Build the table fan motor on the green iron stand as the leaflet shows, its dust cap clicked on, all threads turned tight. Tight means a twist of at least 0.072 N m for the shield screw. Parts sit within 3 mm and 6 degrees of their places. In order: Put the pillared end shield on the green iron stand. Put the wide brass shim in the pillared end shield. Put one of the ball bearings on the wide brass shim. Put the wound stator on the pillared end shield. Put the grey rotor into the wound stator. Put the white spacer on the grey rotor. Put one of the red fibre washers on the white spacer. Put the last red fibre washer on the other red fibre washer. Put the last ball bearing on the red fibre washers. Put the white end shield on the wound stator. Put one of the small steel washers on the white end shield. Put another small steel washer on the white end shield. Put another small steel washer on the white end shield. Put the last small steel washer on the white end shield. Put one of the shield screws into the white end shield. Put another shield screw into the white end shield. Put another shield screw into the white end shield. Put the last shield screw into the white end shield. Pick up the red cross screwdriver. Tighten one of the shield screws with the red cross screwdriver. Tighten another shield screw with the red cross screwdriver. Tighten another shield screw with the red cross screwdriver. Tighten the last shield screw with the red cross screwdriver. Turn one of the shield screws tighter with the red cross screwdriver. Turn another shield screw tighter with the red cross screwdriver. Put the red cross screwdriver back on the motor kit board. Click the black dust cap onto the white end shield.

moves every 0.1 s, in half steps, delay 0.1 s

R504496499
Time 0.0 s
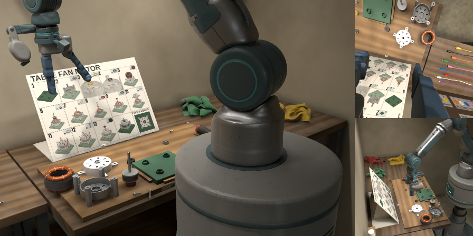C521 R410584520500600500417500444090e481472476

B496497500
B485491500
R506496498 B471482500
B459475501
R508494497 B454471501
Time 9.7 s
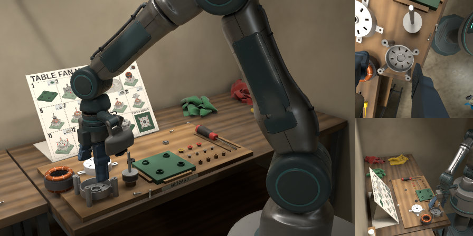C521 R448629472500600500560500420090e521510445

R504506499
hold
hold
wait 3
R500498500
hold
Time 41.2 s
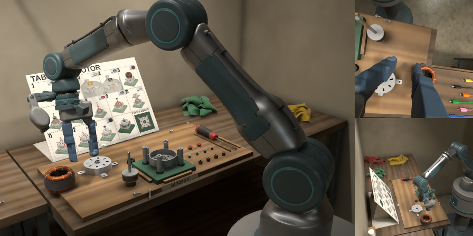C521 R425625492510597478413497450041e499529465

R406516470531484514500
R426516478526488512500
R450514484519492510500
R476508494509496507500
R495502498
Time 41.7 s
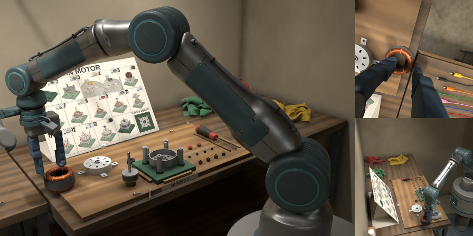C521 R405630485501600500420501440041e490534456

R503498501
hold
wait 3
R504496501
hold
R504496501
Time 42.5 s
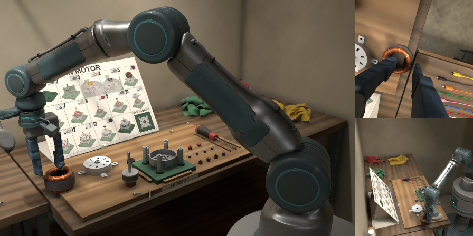C521 R405630485500600500420500440041e490534456

hold
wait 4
R504518499500500500492
R504540501
R504546501
R503536501
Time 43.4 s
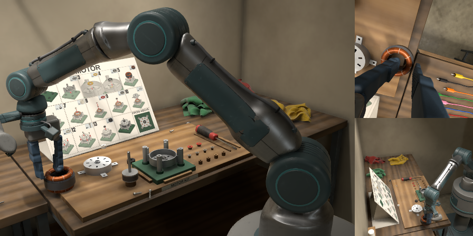C521 R405634485501600500420500440033e489535456

R504524499501500502500
R502516499
R504506499
hold
hold
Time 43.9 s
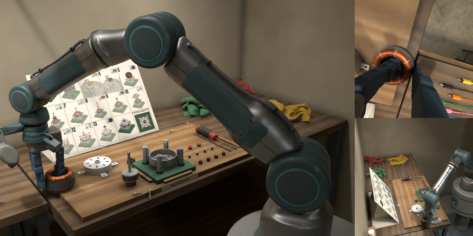C521 R405641486500600500420500440033e488536457

hold
R502496499500500500479
hold
hold
hold
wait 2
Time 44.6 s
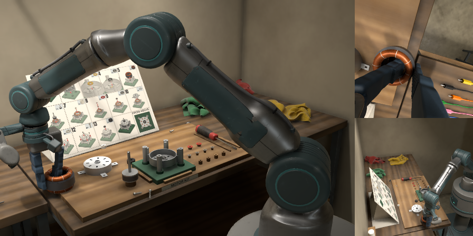C521 R406641486500600500420500440023e488536457

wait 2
R502488499
R504472499
R512448504
R527424510
R548412515
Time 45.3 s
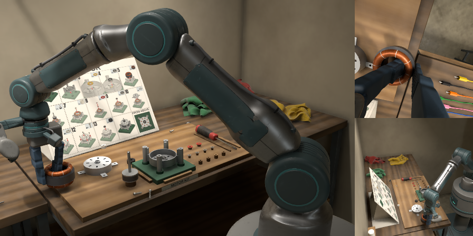C521 R407635486500600500420499440023e490534456

R567414521
R582424526
R589436530
R596444529
R601452532
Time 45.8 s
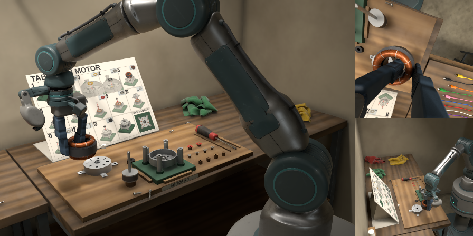C521 R424617492499600500420499440023e505521455

R603458533
R604464535
R604472535
R606480536
R606490536
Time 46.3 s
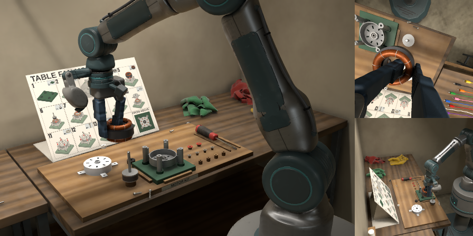C521 R450610501499600499420499440023e524511453

R606500536
R601516532
R589534530
R568546522
R539546514
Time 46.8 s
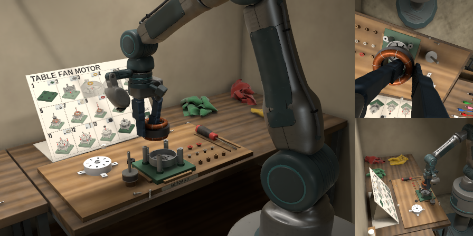C521 R474614509499600499420499440023e537506452

R517532505
R504514501503500497500
hold
hold
hold
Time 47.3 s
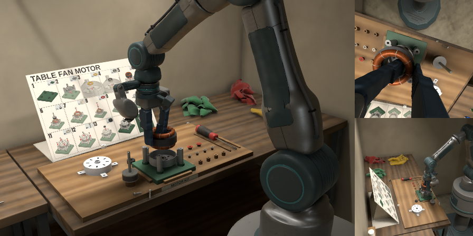C521 R477621510500600500420500440023e536507454

hold
hold
hold
R501494497
hold
hold
R502494499
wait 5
R502502499494500502500
R501508497487500505500
R502512499487500505500
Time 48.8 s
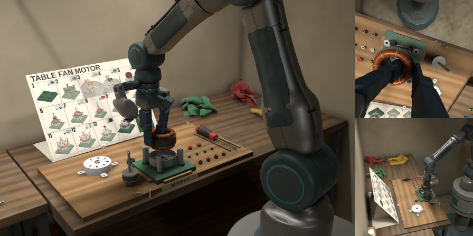C521 R476622510498600495420495440023e536507456

R502508499493500505500
R502506499
R504504499
R504500501
R507496502
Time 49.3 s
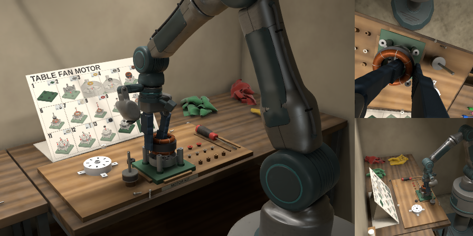C521 R477625510495600492420491441023e535508457

R505496502504500494500
R503500501507500491500
R499504498509500488500
R501504497509500488500
R502504499
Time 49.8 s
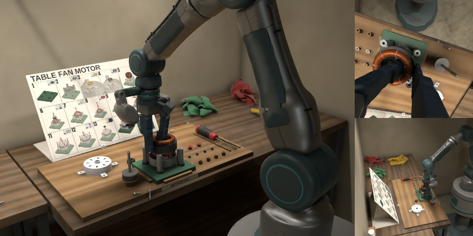C521 R477627510501600496420498440023e534509457

R501506497
hold
hold
hold
hold
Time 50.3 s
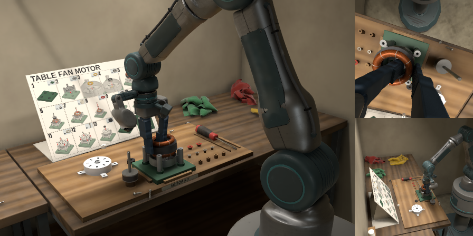C521 R477628510504600498420502440023e532509458

R502486499
R502474499
R502462499
R502460499
R501472497
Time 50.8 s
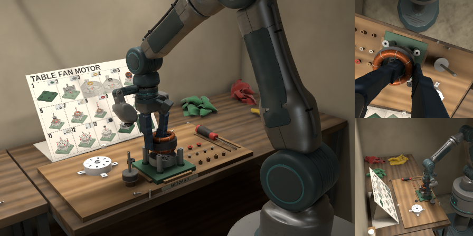C521 R477624510502600497420500441023e534508456

R502486499
R502494499
hold
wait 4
R501498496498500505500
R501502496495500510500
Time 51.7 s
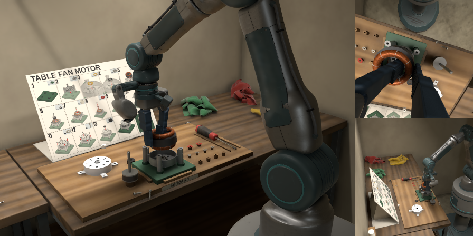C521 R477622510503600497420500440023e535508455

R501506497495500510500
R502506499496500508500
R502506499
R502504499
R504500501
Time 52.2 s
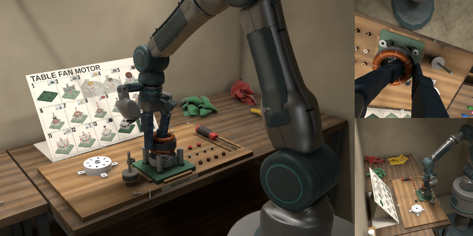C521 R476624510495600493420491441023e536508457

R507496502
R507496502504500494500
R503500501507500491500
R499504498509500488500
R499506498509500488500
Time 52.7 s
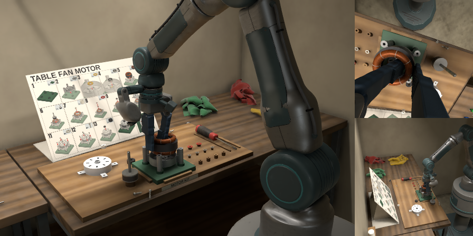C521 R477626510498600495420496440023e534508457

R502506499
R501504497
R501504497502500499500
hold
hold
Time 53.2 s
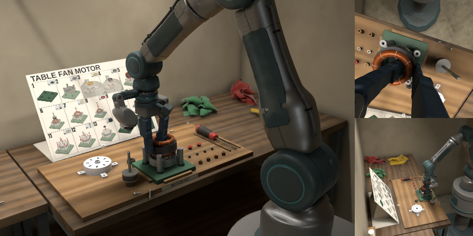C521 R477627510503600498420501440023e532509457

hold
R503488497
R503474497
R502462499
R502460499
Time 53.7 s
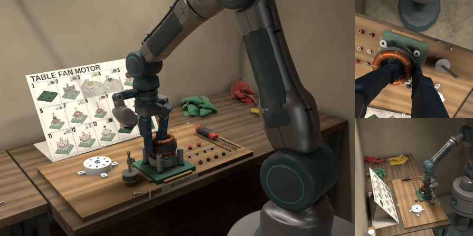C521 R477625510502600498420501440023e534508456

R502474499
R502486499
hold
hold
hold
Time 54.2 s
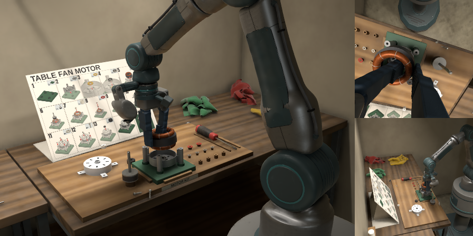C521 R477622510502600498420501440023e535507455

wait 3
R500500500501500508500
R501506502500500517500
R503508501498500518500
R504508501497500510500
R502506499
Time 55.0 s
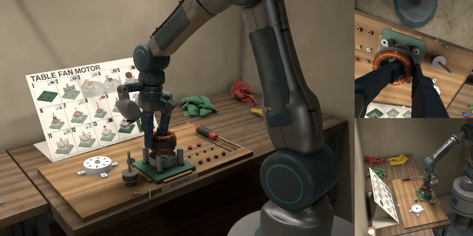C521 R477623510493600497420493440023e537507455

R502506499
R504500499502500499500
R506496500
R507496502504500494500
R504502501507500489500
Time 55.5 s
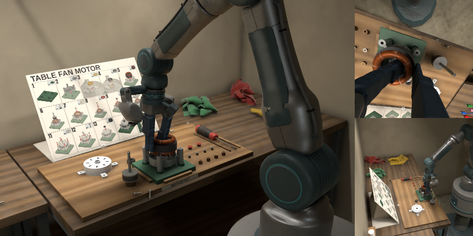C521 R477626510491600496420491440023e537507455

R504504501510500486500
R502504499509500488500
R502504499506502494500
R501506497
R503504497502500499500
